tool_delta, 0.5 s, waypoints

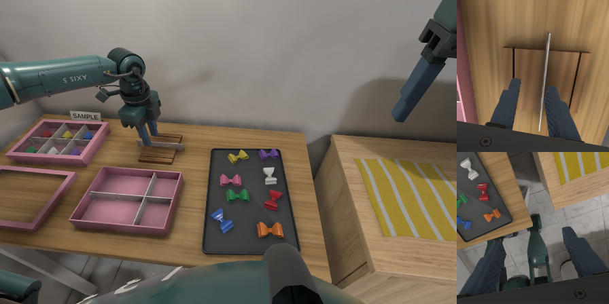R 252 161 218, 0 100 0, 98 0 -21, 68. L -222 425 469, 0 100 0, 28 0 96, 30. Base. Head 12 46. Camera 491, 0 72 69, 100 0 0

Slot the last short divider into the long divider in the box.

R500500500 L507517501500501481500 B499500500
